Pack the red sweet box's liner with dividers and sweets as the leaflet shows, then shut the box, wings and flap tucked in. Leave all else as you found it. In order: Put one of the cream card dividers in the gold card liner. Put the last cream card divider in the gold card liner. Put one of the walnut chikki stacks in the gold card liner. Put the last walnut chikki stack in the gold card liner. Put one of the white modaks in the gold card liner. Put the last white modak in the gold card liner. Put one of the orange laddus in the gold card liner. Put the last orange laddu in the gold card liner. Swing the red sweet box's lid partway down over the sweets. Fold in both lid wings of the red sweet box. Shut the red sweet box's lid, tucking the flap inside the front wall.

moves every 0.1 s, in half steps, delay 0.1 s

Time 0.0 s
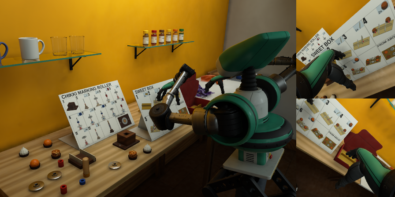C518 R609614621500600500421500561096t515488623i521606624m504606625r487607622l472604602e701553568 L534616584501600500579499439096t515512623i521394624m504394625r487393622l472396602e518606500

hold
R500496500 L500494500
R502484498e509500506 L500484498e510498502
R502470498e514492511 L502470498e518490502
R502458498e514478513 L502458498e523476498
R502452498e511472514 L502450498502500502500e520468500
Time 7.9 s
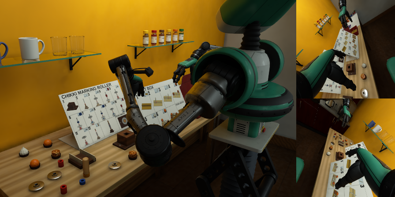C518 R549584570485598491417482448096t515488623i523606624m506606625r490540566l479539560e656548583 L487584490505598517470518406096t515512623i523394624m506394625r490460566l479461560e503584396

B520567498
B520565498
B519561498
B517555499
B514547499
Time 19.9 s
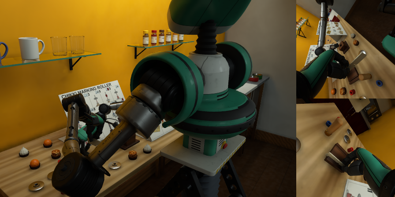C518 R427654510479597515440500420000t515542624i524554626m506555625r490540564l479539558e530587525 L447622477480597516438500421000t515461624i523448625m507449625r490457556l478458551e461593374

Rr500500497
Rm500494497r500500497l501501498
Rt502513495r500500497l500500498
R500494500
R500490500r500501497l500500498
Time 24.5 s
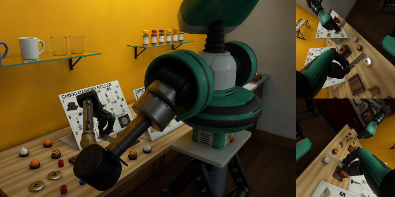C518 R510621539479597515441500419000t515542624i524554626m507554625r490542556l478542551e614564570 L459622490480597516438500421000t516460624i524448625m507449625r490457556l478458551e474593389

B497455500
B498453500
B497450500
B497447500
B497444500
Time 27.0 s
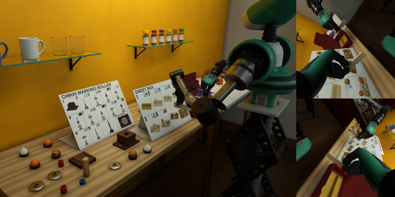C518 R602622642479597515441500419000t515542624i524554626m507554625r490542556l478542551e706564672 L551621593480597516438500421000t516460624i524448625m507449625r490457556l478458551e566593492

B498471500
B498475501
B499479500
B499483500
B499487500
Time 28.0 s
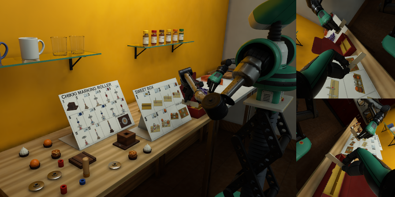C518 R613622654479597515441500419000t515542624i524554626m507554625r490542556l478542551e716564683 L562621605480597516438500422000t516460624i524448625m507449625r490457556l478458551e575593503

hold
hold
L516504522
L532510545
L548516567
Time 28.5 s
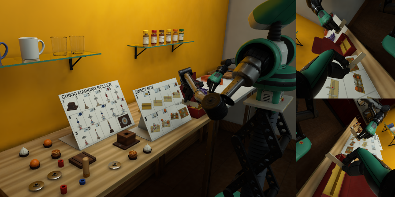C518 R613621654479597515441500419000t515542624i524554626m507554625r490543556l478542551e716564683 L562622606480597516438500421000t516460624i524448625m507449625r490457556l478458551e575594504

L555520580
L560522587
L555520591
L544518594
L531518600502498500500
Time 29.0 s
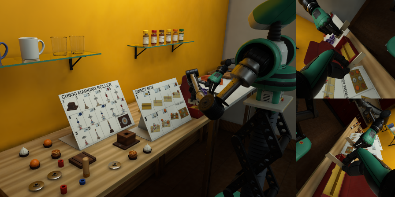C518 R613622654479597515441500419000t515542624i524554626m507554625r490543556l478542551e716564683 L577627629480597515438499422000t516460624i524448625m507449625r490457556l478458551e577602527

L520518604
L512518606
L507518607
L506516605
L504514591
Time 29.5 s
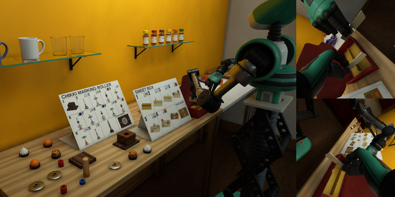C518 R613622654479597515441500419000t515542624i524554626m507554625r490543556l478542551e716564683 L581632656480597515438499421000t516460624i524448625m507449625r490457556l478458551e581600552

L502510572
L500506541
L499502514
hold
hold
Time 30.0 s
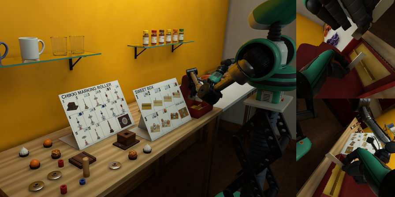C518 R613622654479597515441500419000t515542624i524554626m507554625r490543556l478542551e716564683 L582634668480597515438500421000t516460624i524448625m507449625r490457556l478458551e583597561

hold
L498524502502504498500
L496546501505510495500
L496564501504514493500
L496564501503512495500
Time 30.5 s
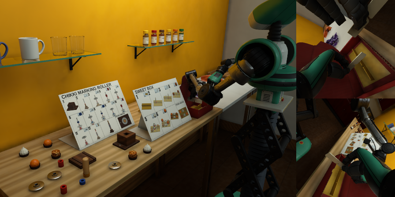C518 R613622654479597515441500419000t515542624i524554626m507554625r490543556l478542551e716564683 L582640669483597518435503424000t516460624i524447625m507449625r490457556l478458551e584598561

L498558500503506496500
L498548500
L500538500
L500528498
L500520498
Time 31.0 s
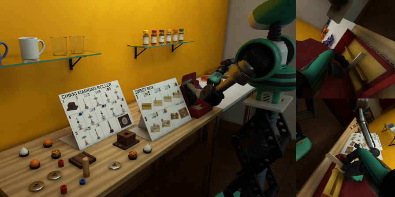C518 R613622654479597515441500419000t515542624i524554626m507554625r490543556l478542551e716564683 L581653669486597520432505427000t516460624i524448625m507449625r490457556l478458551e587599562

L500516500
L500512500
Lt500491497i499504499m499504498
L500502500t500497499i500501499m499501499
L500500500t500501500i500499500m500499500
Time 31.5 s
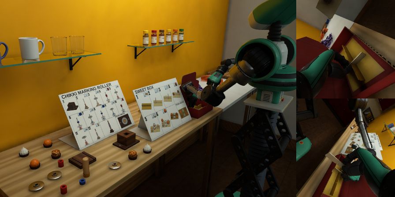C518 R613621654479597515441500419000t515542624i524554626m507554625r490543556l478542551e716564683 L581656669486597520432505427000t516461624i524447626m507448625r490457556l478458551e588600562

Lt500501500i500499500
Lt500502500i500498500m501498500
Lt500502500i500497500m500497500
Lt500506500i500493500m500493500r500501501l500501501
Lt500507500i500491500m500490500r500501502l500500503
Lm499492500r500502506l500501504
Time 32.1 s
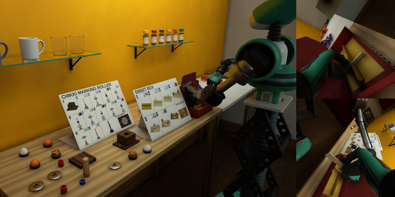C518 R613622654479597515441500419000t515542624i524554626m507554625r490543556l478542551e716564683 L581656669486597520432505427006t516465624i524443625m507444625r490457556l478458551e588600563

Lr500501504l501503504
L500488500i500499500r500503504l501502505
L500472500r500502503
L500450500r500501503
L500428498t499500500l500500502
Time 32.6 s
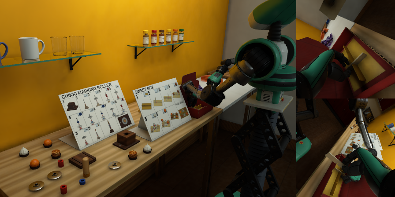C518 R613622654479597515441500419000t515542624i524554626m507554625r490543556l478542551e716564683 L581653669486597520432505427019t516470624i524436625m506436625r490461563l478461558e586599562

L496416487
L494414470498498498500r500499501
R489506512 L491428445r500499501
R473516531 L487444422499496496500r500499501e467508428
R457526553500502500500 L483458403499496494500
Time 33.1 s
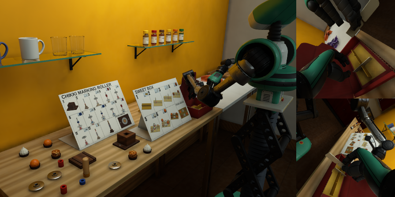C518 R612622655479597515441500419000t515542624i524554626m507554625r490543556l478542551e715564683 L580634663486597520433506426019t515470624i524436625m506436625r490460565l478461560e581599556

R444534566 L480462396499494494500r500500501
R438538575500504500500 L476464397497494493500
R437540579 L469464400496492491500
R443536572502504502500t501513495 L455462408496486487500
R451530560 L441462415498482481500
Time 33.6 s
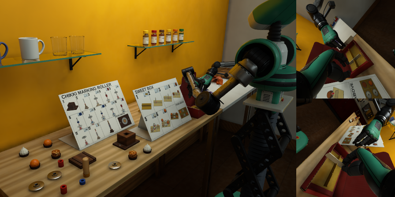C518 R598630671480597515439500421000t515542624i524554626m507554625r490543556l478542551e703572683 L575624638489598519437508422019t515470624i524436625m506436625r490460566l478461560e575600533

R470520539 L430462421496478479500
R486508518 L425460424496476479500
L430464431496478481500
L442470442497482483500
L461480462498488487500
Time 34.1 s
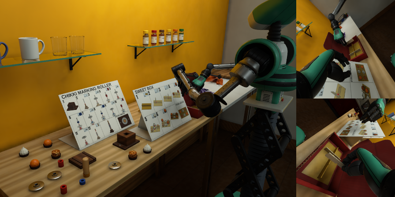C518 R591635680479597516439500421000t515542624i523554626m507554625r490543556l478542551e695576683 L557613616504599516456516411019t515470624i524436625m506436625r490460566l478461560e572595515

hold
hold
L500500502
hold
R500514500498500500500
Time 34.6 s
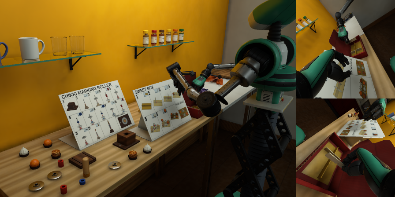C518 R591635680479596516439500421000t515542624i523554626m507554625r490543556l478542551e695576683 L553612613507598516461518410019t515470624i524436625m506436625r490460566l478461560e571594513

R500536500494500499500
R502558500492500498500e485518491
R502568502492500500500
R500564502
R502556498
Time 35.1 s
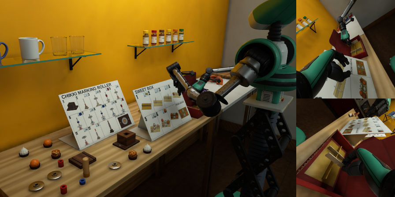C518 R591647680480597511439496421000t515542624i523554626m507554625r490543556l478542551e692581680 L553611613507598516460518410019t515470624i524436625m506436625r490460566l478461560e572594513

R500542500500500500500
R502534500
R500524498
R500520500
R500514500
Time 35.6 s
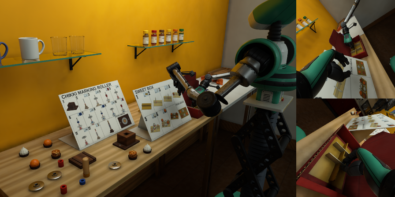C518 R591656680479597510439495421000t515542624i523554625m507554625r490543556l478542551e690584678 L553612613507598516460518410019t515470624i524436625m506436625r490460566l478461560e572594513

R502512500t502512496i499494498m499495498
Rt501506498i500497499m500498499
R502510500t501500500i500501500m501500500
Rt500499500m500501500
Rt500498500i499502500m500502500
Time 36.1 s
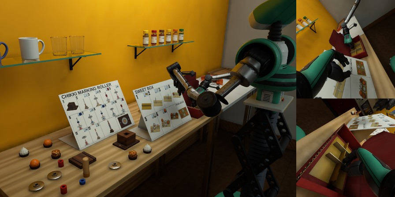C518 R591657680479597510439495421000t515541624i524554626m507555625r490543556l478542551e690585678 L554611613507598516460518410019t515470624i524436625m506436625r490460566l478461560e572594513

Rt500498500i500502500m500502500
Rt500497500i500503500m500503500
Rt500491500i500508500m500508500r500500503l500500502
Rm500506500r500500504l500499504
Ri500505500r500496505l501498506
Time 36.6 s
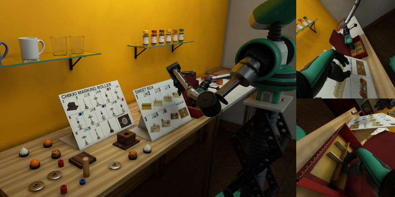C518 R591657680480597510439496421012t515534624i523561626m507561625r490543558l478542552e690585678 L553611613507598516460518410019t515470624i524436625m506436625r490460566l478461560e572594513

Rr500498505l501499503
R500496500r500500503l500500502
R500484500r500501503l500500502
R500468500r500500502
R500446502r500500502
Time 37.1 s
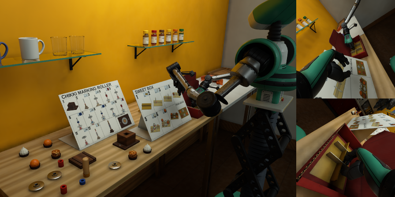C518 R591656680480597510439495421018t515530624i523564626m507563625r490541563l478540557e690585678 L553612613507598516460518410019t515470624i524436625m506436625r490460566l478461560e572594513

R500428500r500500501
R504416493496502499500r500499501l501499501e522462521
R511414484492506498500r500499501
R525422468486514497500
R534432454481518494500
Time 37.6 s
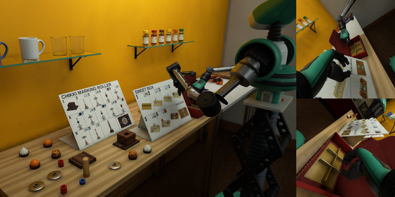C518 R593639679480598509437494423018t515530624i523564626m507563625r490540566l479539559e695577682 L553612613507598516460518410019t515470624i524436625m506436625r490460566l478461560e572594513

R541440445477522493500
R544446443475522493500
R539456449476520495500
R531466457482516496500
R520480473488510498500
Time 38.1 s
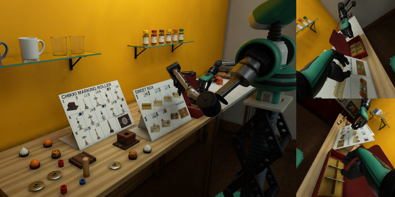C518 R603624665485599494424484437018t515530624i523564626m507563625r490540566l479539559e709570683 L553611613507598516460518410019t515470624i524436625m506436625r490460566l478461560e571594513

hold
hold
hold
hold
hold
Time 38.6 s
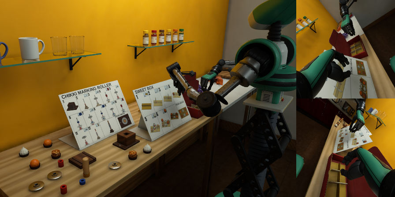C518 R605622661486598489421482442018t515530624i523564626m507563625r490540566l479539559e712568683 L553612613507598516460518410019t515470624i524436625m506436625r490460566l478461560e572594513

Rt500496501i500505501m499498499
Rt500484503i499518503m498487488
Rt500470501i498532501m499479469
Rt501465498i495532498m500485461
Rt501473496i495524496m501495468
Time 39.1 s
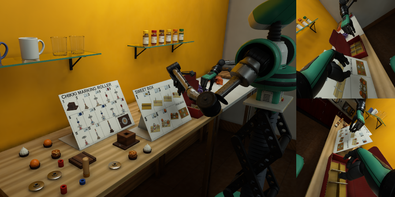C518 R605622661486598489421482442043t515509627i522589628m505545602r490540566l479539559e712568683 L553612613507598516460518410019t515470624i524436625m506436625r490460566l478461560e572594513

Ri494511496m501499483
Rt500494498m501498493
Rm500500495
Rm500501496
hold
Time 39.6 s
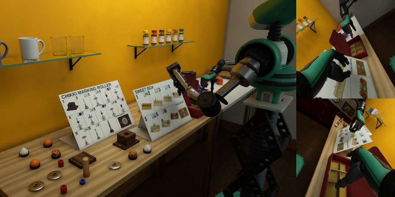C518 R605622661486598489421482442069t515488623i515601625m506543576r490540566l479539559e712568683 L553612613507598516460518410019t515470624i524436625m506436625r490460566l478461560e572594513

Lt500502501i500497501m500502499
Lt500513503i499485503m499511491
Lt500527502i498470502m499518474
Lt500534499i495466498m500519462
Lt500530496i492474495m501507465
Lm501502480
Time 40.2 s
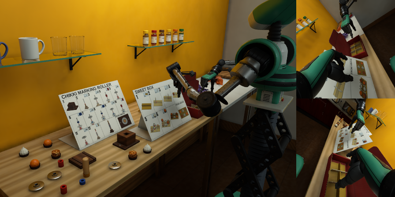C518 R605622661486598489421482442069t515488623i515601625m506543574r490540566l479539559e712568683 L553612613507598516460518410049t515495627i522408628m505455599r490460566l478461560e572594513

Lm500501491
Lm500500494
hold
Lt501500500
B500502500
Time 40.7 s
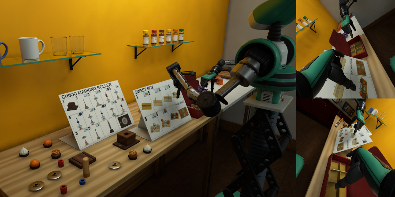C518 R605622661486598489421482442069t515488623i515601625m506543574r490540566l479539559e712568683 L553612613507598516460518410072t514512623i515394624m506456575r490460566l478461560e572594513

B500506500
B501512500
B501519500
B502526500
B502532500
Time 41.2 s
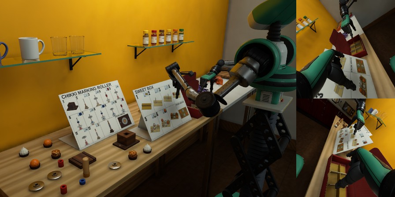C518 R603622659485598489421482442069t515488623i515601625m506543574r490540566l479539559e709568680 L551611610507599516460517410072t515512623i515394624m506456574r490460566l478461560e568594510

B502537500
L498500498 B502542500
B503547500
B504552500
B504556500
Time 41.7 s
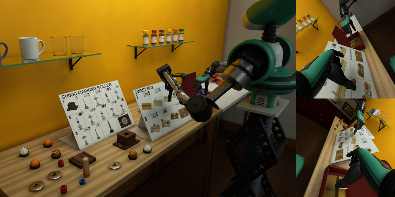C518 R588622642485598489421482442069t515488623i515601625m506543574r490540566l479539559e692568661 L536611593507598516460517410072t515512623i515394624m506456574r490460566l478461560e552594491

B504559500
B503562500
B503564500
B504566500
B505566500
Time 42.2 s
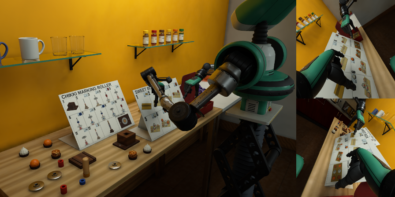C518 R569622621486598489421482442069t515488623i515601625m506543574r490540566l479539559e676568642 L517612572507598516460517410072t515512623i515394624m506456574r490460566l478461560e535594473

B504567500
B504566500
B504565500
B504563500
B503561500
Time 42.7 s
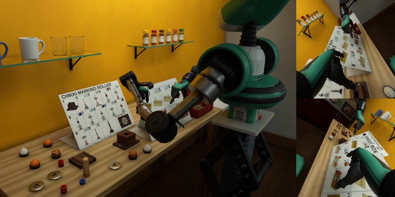C518 R544622593486598489421482442070t515488623i515601625m506543574r490540566l479539559e649568612 L492612545507598516461518410072t515512623i515394624m506456574r490460566l478461560e508594443

B504558499
B504554500
B503550500
B502545500
B502540500
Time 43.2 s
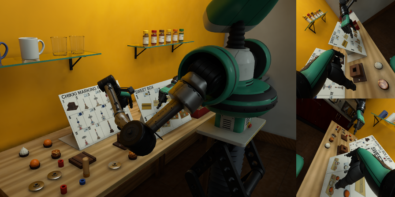C518 R526622574486598490421482442070t515488623i515601625m506543574r490540566l479539559e634568595 L474612525507598516461518410072t515512623i515394624m506456574r490460566l478461560e493594426

R504498501500500500500 B502534500
R502500502 B502528500
B502522500
B501516500
B501509500
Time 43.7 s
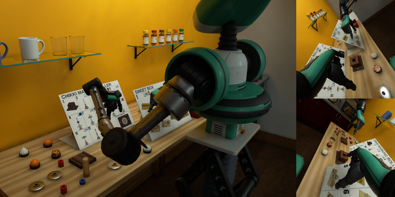C518 R515622561486598490421483442070t515488623i515601625m506543574r490540566l479539559e622568583 L463612513507598516460518410072t515512623i515394624m506456574r490460566l478461560e482594413

hold
hold
hold
hold
hold
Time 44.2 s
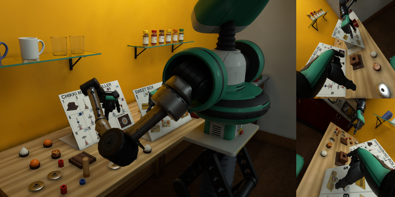C518 R514622560486598490421482442070t515488623i515601625m506543574r490540566l479539559e621568581 L462611512507598516460517410072t515512623i515394624m506456574r490460566l478461560e480594412

hold
hold
hold
hold
hold
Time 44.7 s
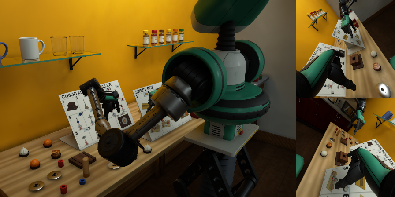C518 R514622560486598490421482442070t515488623i515602625m506543574r490540566l479539559e621568581 L462612512507598516460518410072t515512623i515394624m506456574r490460566l478461560e480594412

hold
hold
hold
hold
R492506480501514496500t500502501i500502500 L478508500500484498500t500498501i500502501
R480512457501530494500t500506502i499500500 L454516497499468496500t500495501i500504501
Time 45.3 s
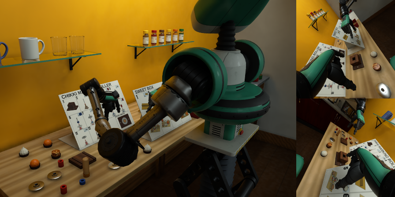C518 R514622560486598490421482442070t515488623i515602625m506543574r490540566l479539559e621568581 L462612512507598516460518410072t515512623i515394624m506456574r490460566l478461560e480594412

R468516435502544492500t500505501i500498500 L430526494499454496500t500496501
R462520423500552492500t500505501i500496501e469544490 L416528493499446494500t500498501i500505501
R461522417500556490500i500496501e455570479 L409532494499440494500t500497501
R459522418502560490500t500508502i500492502m500500498r500500498l500500499 L409532494499440494500t500495502i500507502m500500499r500500499l501500499
R459520420502562490500t500505500i500495500m499500500r500500501l500500501 L409532494499440496500t500499500i500503500m500501500r500499500l501500500
